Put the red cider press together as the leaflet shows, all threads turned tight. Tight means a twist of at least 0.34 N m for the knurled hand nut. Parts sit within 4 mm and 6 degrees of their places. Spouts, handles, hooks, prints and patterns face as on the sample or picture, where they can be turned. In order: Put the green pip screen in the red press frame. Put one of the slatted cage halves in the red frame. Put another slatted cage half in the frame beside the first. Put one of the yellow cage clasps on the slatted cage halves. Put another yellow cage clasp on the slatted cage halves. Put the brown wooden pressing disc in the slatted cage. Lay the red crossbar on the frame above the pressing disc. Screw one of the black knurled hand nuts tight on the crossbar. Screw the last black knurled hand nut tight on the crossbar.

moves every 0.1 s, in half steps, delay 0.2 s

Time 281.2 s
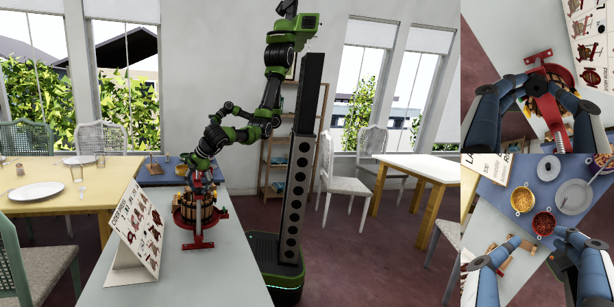C515 R465577660465594503561520577051t500465645i512534647m488534647e579548669 L471596464502600500404502526028t500523645i512478646m488478646e537541531

hold
L504496501500524500500
L504496501500548500500
L504496501500572500500
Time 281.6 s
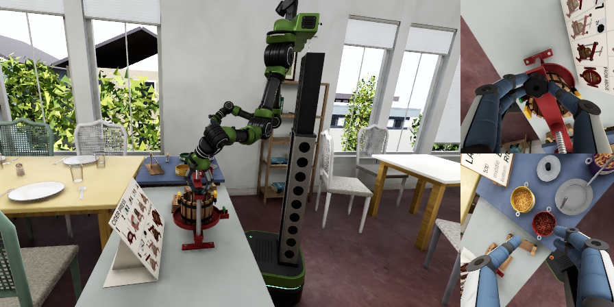C515 R465577660465594503561520577051t500465645i512534647m488534647e579548669 L471596464502600499404502529029t500523645i512478646m488478646e536541531

L504496501502586501500
L504496501502594501500
L504496501502596501500
L503496502500592500500
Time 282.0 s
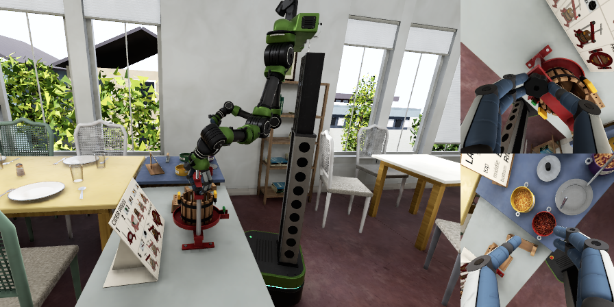C515 R465577660465594503561520577051t500465645i512534647m488534647e579548669 L471596465502600499421502561029t500523645i512478646m488478646e534539527

L503494502500582500500
L503494502502558501500
hold
hold
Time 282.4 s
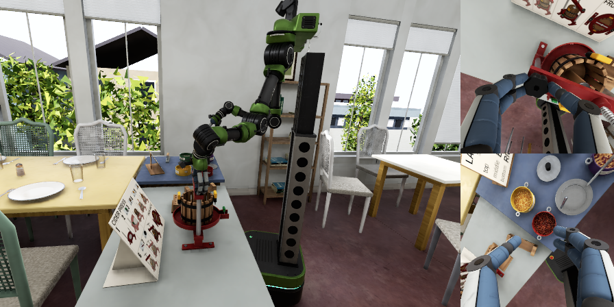C515 R465577660465594503561520577051t500465645i512534647m488534647e579548669 L471596465501600498458502591029t500523645i512478646m488478646e529534521

hold
L503496502500502500500
hold
hold
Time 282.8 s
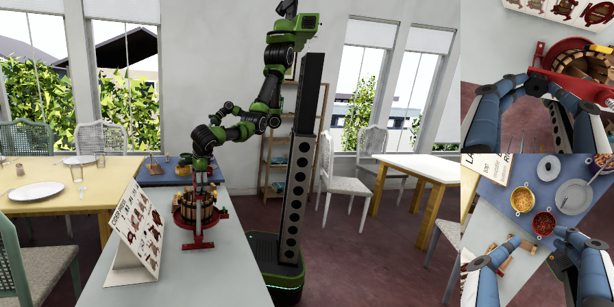C515 R465577660465594503561520577051t500465645i512534647m488534647e579548669 L471596465500600498467502594029t500523645i512478646m488478646e527533519

Lt500474489i500521492m500520492
Lt500491497i500507498m500507498
Lt500501500i500499500m500499500
Lt500502500i500498500m500498500
Lt500503500i500497500m500497500
Lt500503500i500496500m500496500
Lt500507500i500493500m500493500
Lt500505500
Li500496500m500496500
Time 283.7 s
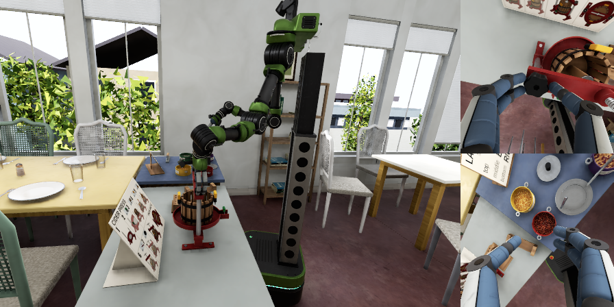C515 R465577660465594503561520577051t500465645i512534647m488534647e579548669 L471595465500600498467502594037t500528645i512473647m488473646e527533519

Li500499500
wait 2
L503496500500496500500t500501501
L503496500500470500500
L502498501500440500500
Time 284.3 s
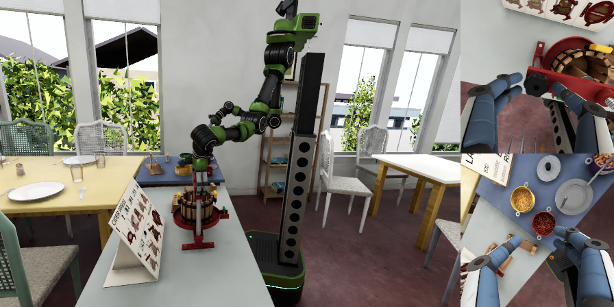C515 R465577660465594503561520577051t500465645i512534647m488534647e579548669 L471596465500600498467502594046t500532645i512468647m488468646e527533519

L503498502500410500500
L502498501500392500500
L503498502500382500500
L502498501499376502500
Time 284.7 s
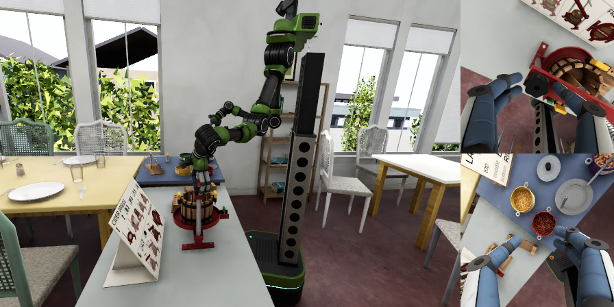C515 R465577660465594503561520577051t500465645i512534647m488534647e579548669 L471596464502600499433502574048t500533646i512468647m488468646e531537523

L502498501499374502500
L500496503499374502500
L500496503499376502500
L500496503499376502500
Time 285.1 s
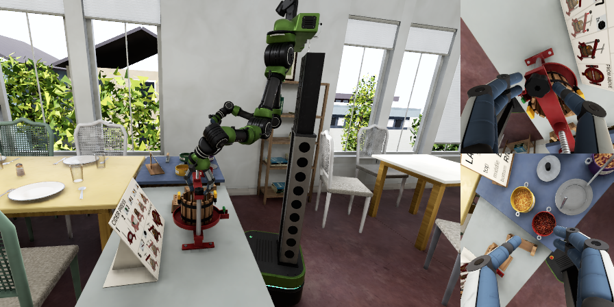C515 R465577660465594503561520577051t500465645i512534647m488534647e579548669 L471596464503600500403503523048t500533646i512468647m488468646e536540530

L502498501499384502500
L502496501498396503500
L499496502498428503500
hold
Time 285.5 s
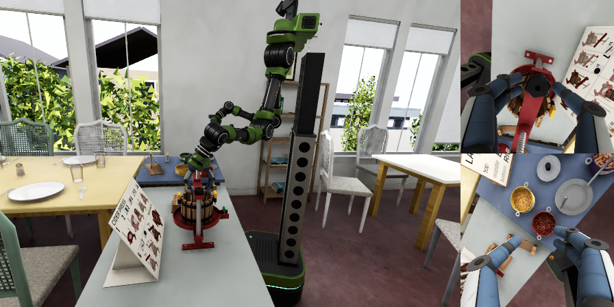C515 R465577660465594503561520577051t500465645i512534647m488534647e579548669 L471596464503600501412503452048t500533646i512468647m488468646e540544539

L502498501499484502500
hold
hold
L502498501
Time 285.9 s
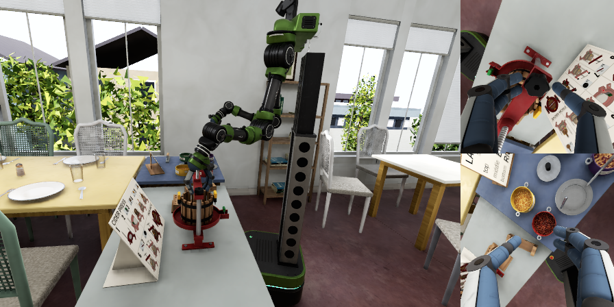C515 R465577660465594503561520577051t500465645i512534647m488534647e579548669 L471595464501600501422501437048t500533646i512468647m488468646e540544540

Lt500495500i500504500m500504500
Lt500494500i500505500m500505500
Li500505500
Lt500494500i500505500m500505500
Lt500494500i500505500m500505500
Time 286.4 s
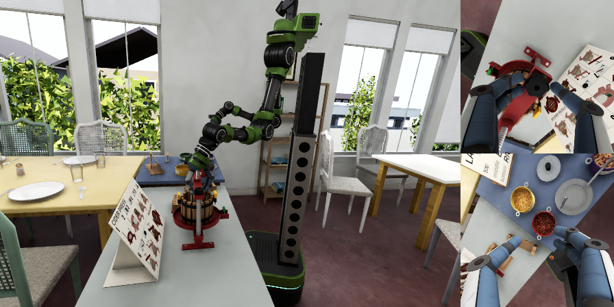C515 R465577660465594503561520577051t500465645i512534647m488534647e579548669 L471595464501600501422501437040t500529646i512472647m488472646e540544540

Lt500499500i500505500m500505500
Li500502500m500500501
Lt500486495i500510497m500509497
Lt500472488i500519493m500519493
Lt500464481i500526489m500527489
L503496502500504500500t500465483
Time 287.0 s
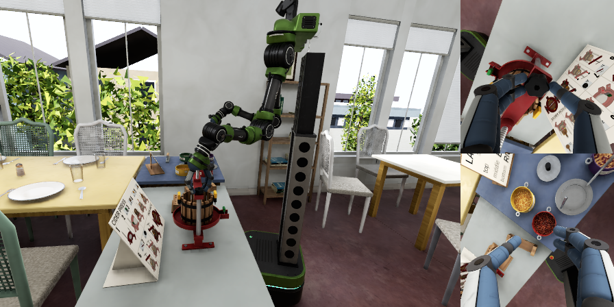C515 R465577660465594503561520577051t500465645i512534647m488534647e579548669 L471595464501600501422501437033t500526646i512476647m488475647e540544540

L505496504500522500500t500467484
L505496504500546500500i500526490
L505496504500570500500
L505496504500586500500
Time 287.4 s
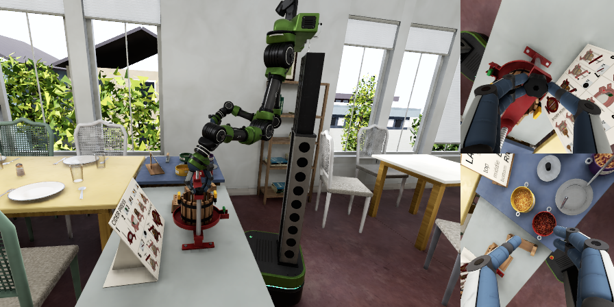C515 R465577660465594503561520577051t500465645i512534647m488534647e579548669 L471596464502600501420502439029t500523644i512477646m488477646e540544540

L505496504502594501500
L505496504500598503500
L505496504500594503500
L505496504500584503500
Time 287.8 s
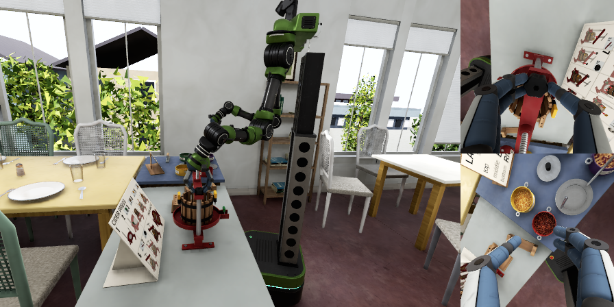C515 R465577660465594503561520577051t500465645i512534647m488534647e579548669 L471596464503600501402503483029t500523644i512477646m488477646e539543535

L505496504502558501500
hold
hold
hold
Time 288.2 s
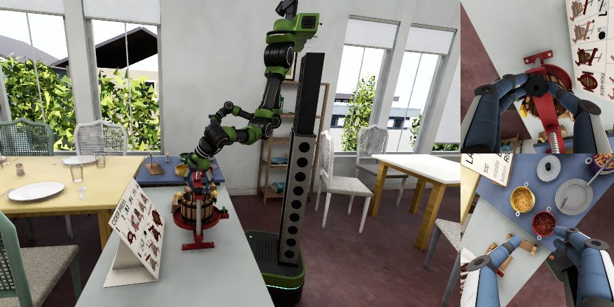C515 R465577660465594503561520577051t500465645i512534647m488534647e579548669 L471596464502600500402502521029t500523644i512477646m488477646e537541532

L506496502499504502500
hold
hold
hold
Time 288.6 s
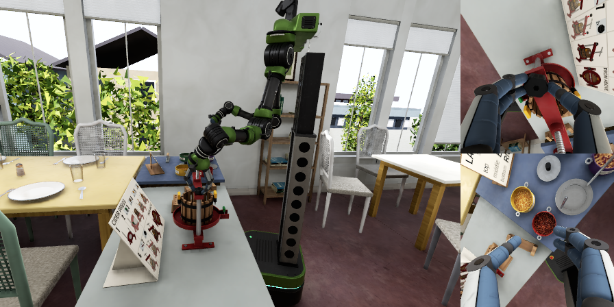C515 R465577660465594503561520577051t500465645i512534647m488534647e579548669 L471596464502600500404502526029t500523644i512477646m488477646e537541531

L506496502500524500500
L505496504500550500500
L506496502500574500500
L506496502502588501500
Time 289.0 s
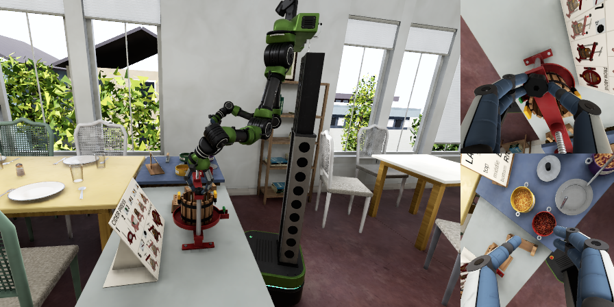C515 R465577660465594503561520577051t500465645i512534647m488534647e579548669 L471596464502600499404502529029t500524644i512477646m488477646e537541531

L506496502502596501500
L504496501502598501500
L501496498500594500500i500528489m500523491
L500496497500584500500
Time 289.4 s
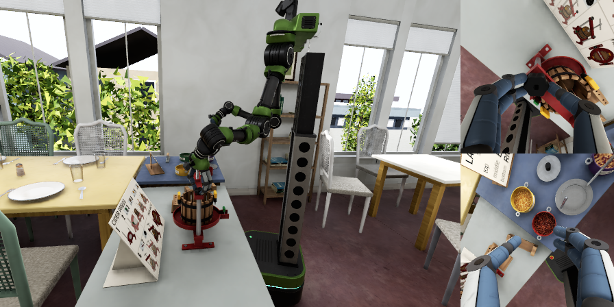C515 R465577660465594503561520577051t500465645i512534647m488534647e579548669 L471596465502600499424502565029t500523644i512476646m488479646e533538525

L500496497502562501500
hold
hold
Lt500468485i500529488m500518492
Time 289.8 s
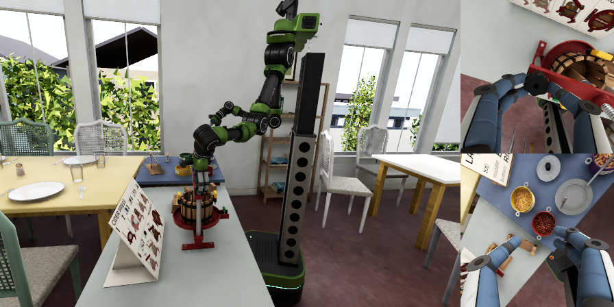C515 R465577660465594503561520577051t500465645i512534647m488534647e579548669 L472596465501600499462502593027t500523644i512475646m488481645e528534519

hold
hold
Lt500483494i500516495m500509497
Lt500501500i500501500m500501500
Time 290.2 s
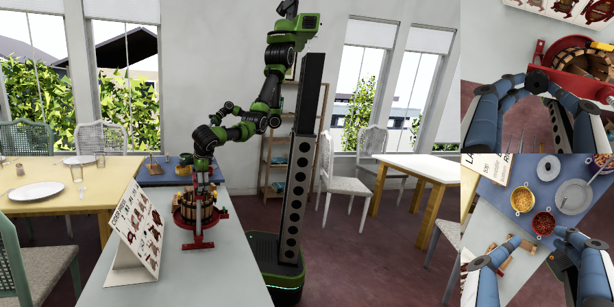C515 R465577660465594503561520577051t500465645i512534647m488534647e579548669 L472596465501600499466501594027t500523644i512475646m488482645e528533519

Lt500502500i500499500m500499500
Lt500502500i500498500m500497500
Lt500502500i500496500m500497500
Lt500506500i500494500m500491500
L499496502t500507500m500490500
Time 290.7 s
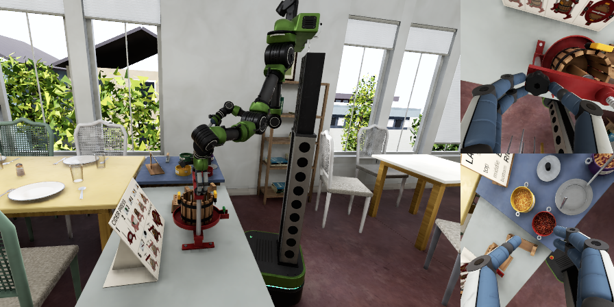C515 R465577660465594503561520577051t500465645i512534647m488534647e579548669 L472596465501600499467501594033t500527645i512474647m488478646e527533519

Lt500507500i500497500m500489500
Lt500502501m500495501
Lm500499501
hold
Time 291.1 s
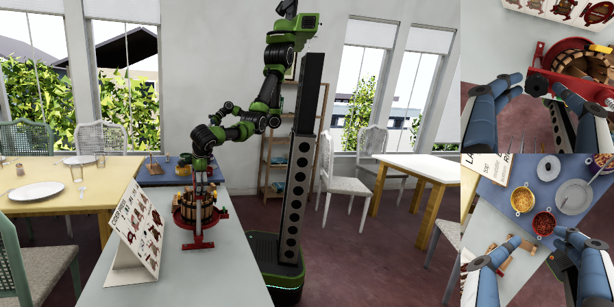C515 R465577660465594503561520577051t500465645i512534647m488534647e579548669 L471595465500600499467501595048t500534645i512469647m488468646e527533519

hold
L502498501498484499500
L502498501498458499500
L502498501500426500500
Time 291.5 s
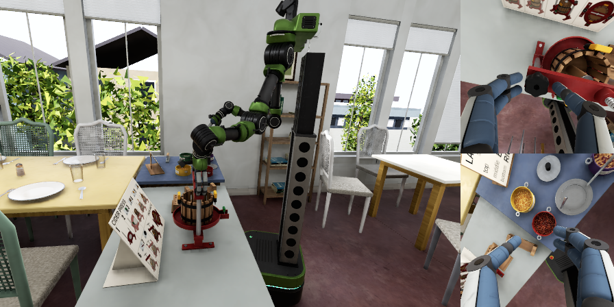C515 R465577660465594503561520577051t500465645i512534647m488534647e579548669 L471595465500600499467501594047t500533646i512469647m488468647e527533519

L502498501500402500500
L503496502500390500500
L503496502499390502500
L502496501500412503500
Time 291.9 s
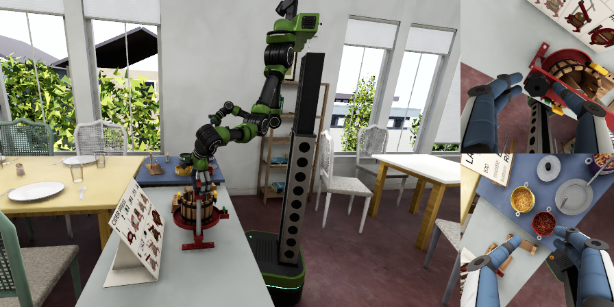C515 R465577660465594503561520577051t500465645i512534647m488534647e579548669 L471596464502600499433502575047t500533646i512469647m488468647e530536522

L500498503500444503500
hold
hold
hold
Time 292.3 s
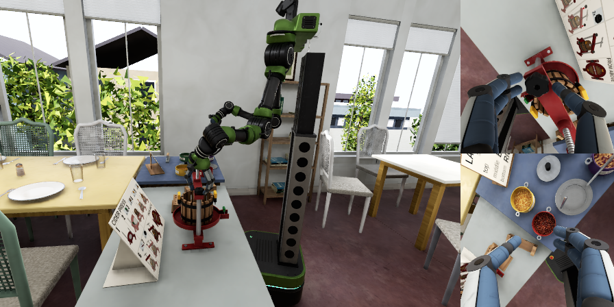C515 R465577660465594503561520577051t500465645i512534647m488534647e579548669 L471595464502600500407502538047t500533646i512469647m488468647e535540529

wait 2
Lt500495500i500505500m500506500
hold
Lt500495500i500505500
Lt500494500i500505500m500506500
